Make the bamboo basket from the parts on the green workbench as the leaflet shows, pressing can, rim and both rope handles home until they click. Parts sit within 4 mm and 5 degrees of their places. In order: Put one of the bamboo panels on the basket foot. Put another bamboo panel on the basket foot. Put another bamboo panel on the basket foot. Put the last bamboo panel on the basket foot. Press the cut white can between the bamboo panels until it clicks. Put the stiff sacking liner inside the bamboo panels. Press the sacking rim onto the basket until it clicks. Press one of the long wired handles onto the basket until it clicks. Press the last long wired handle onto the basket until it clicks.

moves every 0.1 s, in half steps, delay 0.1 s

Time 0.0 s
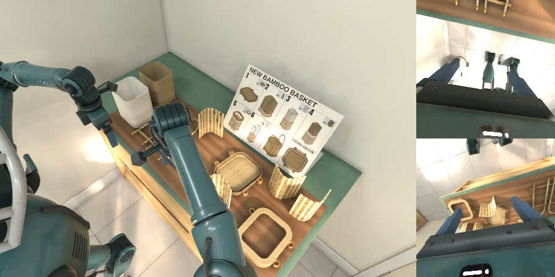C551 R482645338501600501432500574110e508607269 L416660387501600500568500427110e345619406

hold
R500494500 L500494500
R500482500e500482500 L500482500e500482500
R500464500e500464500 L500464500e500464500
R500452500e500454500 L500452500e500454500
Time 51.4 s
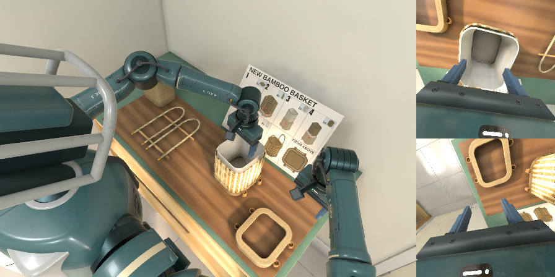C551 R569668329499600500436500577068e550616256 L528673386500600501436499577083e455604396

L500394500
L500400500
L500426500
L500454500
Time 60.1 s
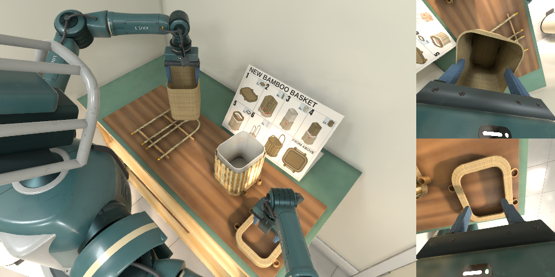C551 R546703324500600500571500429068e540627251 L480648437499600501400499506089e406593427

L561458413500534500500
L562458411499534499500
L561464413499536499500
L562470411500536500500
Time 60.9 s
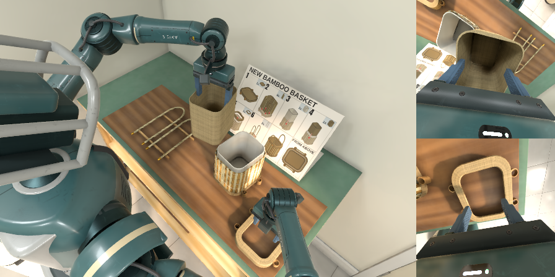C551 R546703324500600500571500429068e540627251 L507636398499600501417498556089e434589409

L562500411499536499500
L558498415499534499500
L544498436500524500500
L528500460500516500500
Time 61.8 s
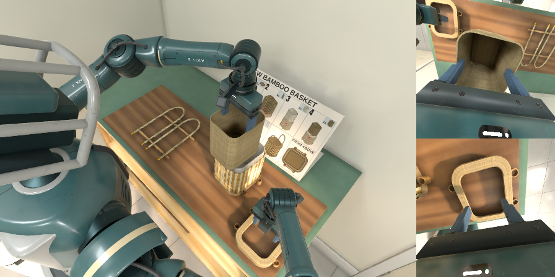C551 R546703324500600500571500429068e540627251 L521636379499600501435499576089e448592393

L511500509
L521504519
L529508525
L529512525
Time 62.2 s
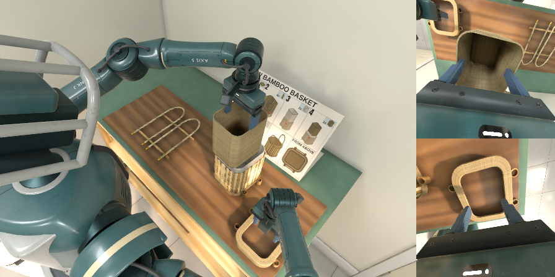C551 R546703324500600500571500429068e540627251 L524637382499600501435499576089e451595390

L525514521501502499500
L517516515
L510518507
L504520502
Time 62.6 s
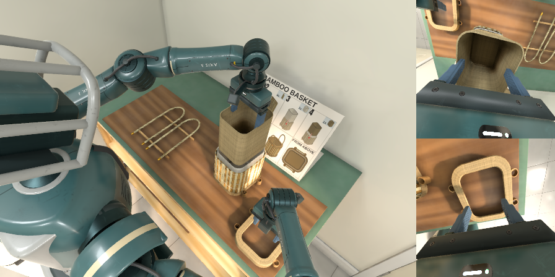C551 R546703324500600500571500429068e540627251 L528640386500600501436499577089e454598386

L500532500
L499546501
L499564501
L501576501
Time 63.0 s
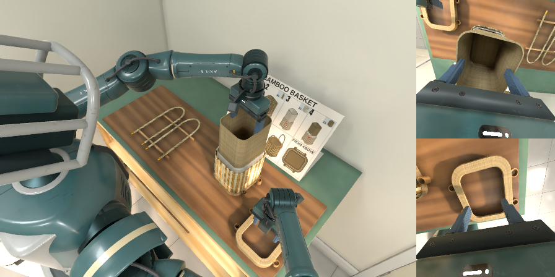C551 R546703324500600500571500429068e540627251 L528648386500600501436499576089e454601389

L501590499e499530520
L500598500
L500596500
L500588500
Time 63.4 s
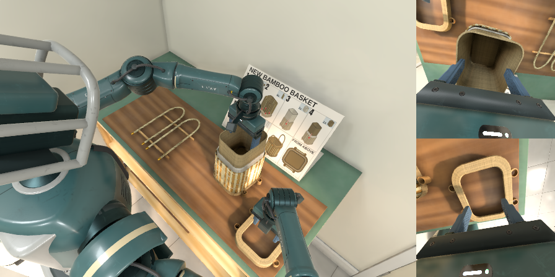C551 R546703324500600500571500429068e540627251 L528670386500600501435499576089e454610394

L500570500
L500552500
L500534500
L500520500
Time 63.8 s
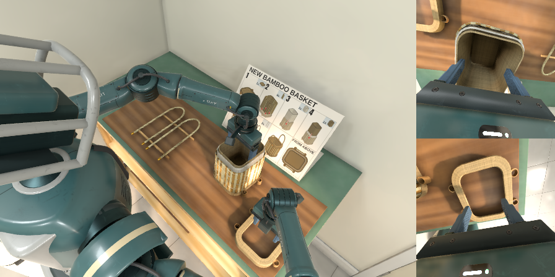C551 R546703324500600500571500429068e540627251 L528682386500600502436499576089e455616395

L501508499
hold
hold
hold
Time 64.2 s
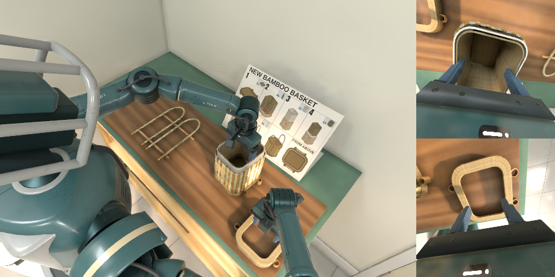C551 R546703324500600500571500429068e540627251 L528683386499600502436498576089e455617394

L499500499499500499490
L499500499499500499490
hold
L501500501
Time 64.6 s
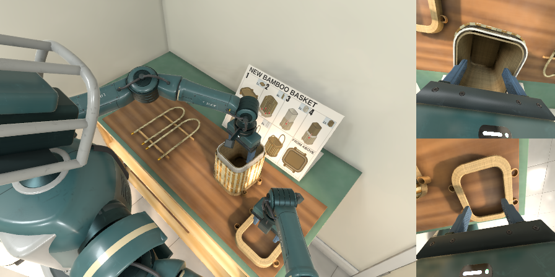C551 R546703324500600500571500429068e540627251 L528683386500600501436499576079e455617395

R500506500 L501494501500500500495
R499520501 L500484500
R499538501 L497468506500502500460
R499556501501500499500 L490450515500506500460
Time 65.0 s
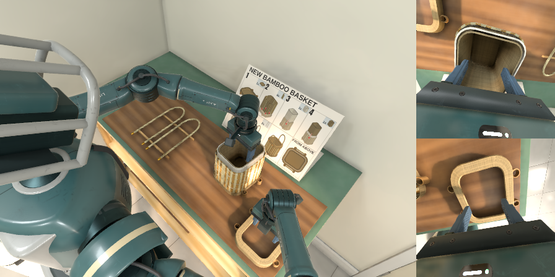C551 R546707324500600500571500429068e540628252 L528680386500600501436499577066e455615395

R500556500 L476450536500516500462
R499540499 L457466565499530501500
R500522500499500499528 L441484589499542501500
L432496603500548500500
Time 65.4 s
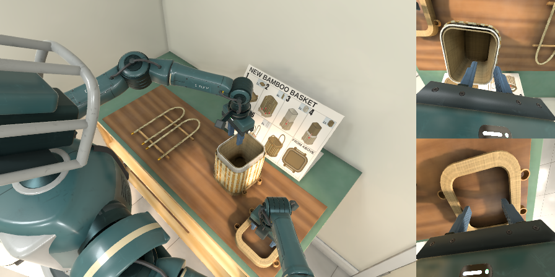C551 R546716324501600500571500429070e541631255 L520672399500600501453499588030e446609407

R500504500 L430510604500550500500
L432524603499550501500
R500492500 L432540600499548501500e433516557
R500476500 L433548598500548500500
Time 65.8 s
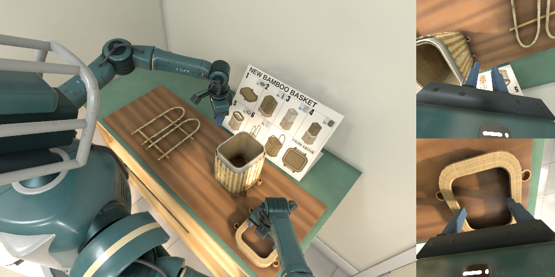C551 R546717324501600500571500429092e541631255 L507676418501600501483499599028e434610419

R501460501 L433552598500548500500
R500456500 L435554597500546500500
R500466500 L436554598500546500500
R500484500 L436552598500548500500
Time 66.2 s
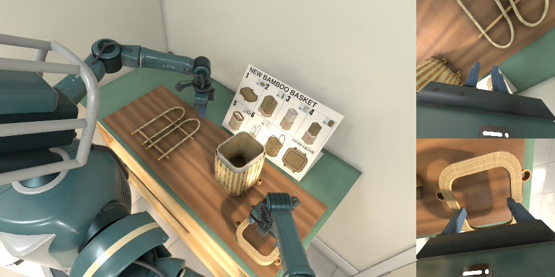C551 R546709324501600500571500429092e540629253 L492687439501600500518500598028e421616429

L436552598500548500500
L435552597500548500500
L436552596500546500500
L439550593501544499500
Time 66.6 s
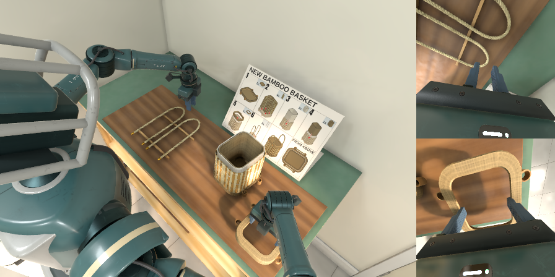C551 R546708324501600500571500429092e540629252 L477700462501600500554500584028e410625434

L449542578503538500500
L464530555501528501500
L482516531500516500500
L494506511
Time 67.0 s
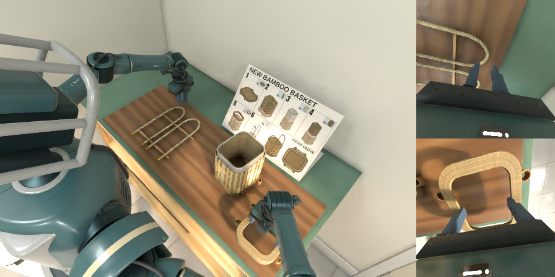C551 R546708324501600500571500429092e540629252 L468706475500600499570500571028e409631434

hold
hold
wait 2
R498484504
R495464510
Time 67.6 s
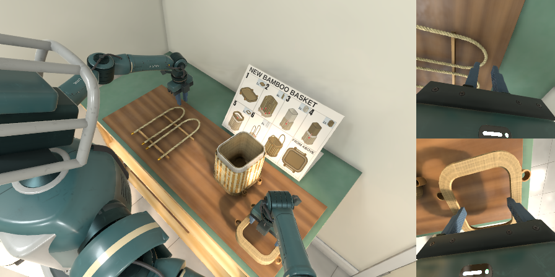C551 R546708324501600500571500429092e540629252 L468707475501600500570500571028e409631434

R492434521e504476504
R489410527e502468511
R488396531500500500500e505466517
R488392534500502500500e505468517
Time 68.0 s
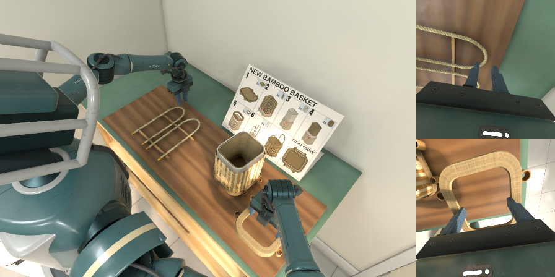C551 R544692328501600500571500429092e541623254 L468707475501600500570500571028e409631434

R486394538e506464527 L500500500
R483404543 Le500496500
R477428560500502500500
R469458578500504500500
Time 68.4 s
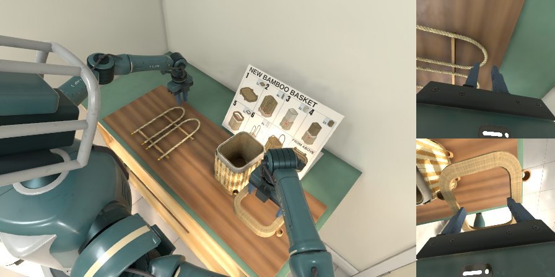C551 R542673336501600501570500429092e542617260 L468707475501600500570500571028e409631434

R463482595500504500500
R458496608501504499500
R456500610503504500500
R456500608503504500500
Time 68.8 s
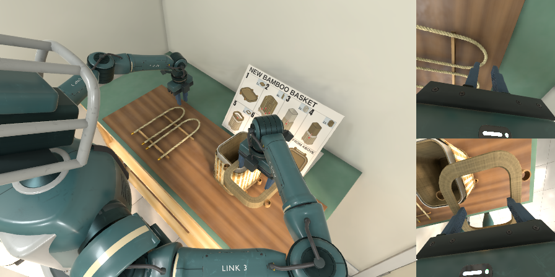C551 R533667358502600501568500426092e543613286 L468707475501600500570500571028e409630434

R460504601501504499500
R465508591501504499500
R475510564
R486512538
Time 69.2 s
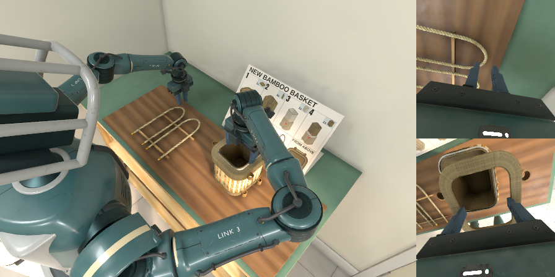C551 R524668378502600501565500424092e539613305 L468707475501600500570500571028e409630434

R495508515
hold
hold
hold
hold
